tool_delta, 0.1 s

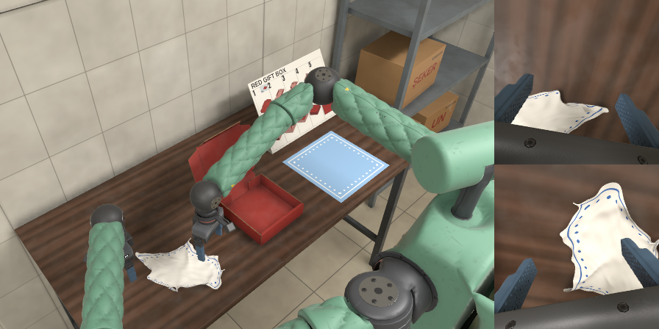R -117 1120 859, 1 100 -4, -42 -3 -91, 101. L -369 1118 781, 0 100 2, -64 -1 77, 98. Base. Camera 1214, 0 68 74, 100 0 0

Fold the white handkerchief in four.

R488491490496503520497 L494482490498496484500 B500500500
